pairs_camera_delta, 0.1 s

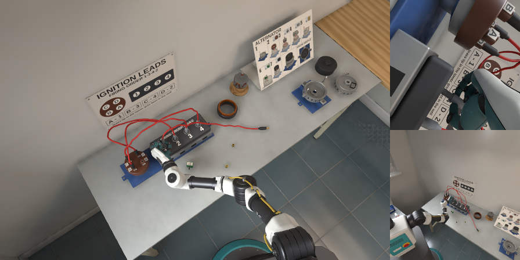R -153 47 1354, 18 -82 54, -98 -16 8, 3, tips 17 33 107, 19 58 107, 7 45 62, -10 43 56, -22 42 51. Base. Camera 1374, -1 -43 -90

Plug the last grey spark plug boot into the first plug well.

position x=-2 y=+4 z=+3 rotation rx=-0.2 ry=+0.1 rz=+0.0 grip=-3 thumb thumb_x=+2 thumb_y=+17 thumb_z=-9 index index_x=+4 index_y=-18 index_z=-12 ring ring_x=+0 ring_y=+0 ring_z=-1 little little_x=+0 little_y=+0 little_z=+0 | base forward=+0 left=+0 turn_left=+0.0
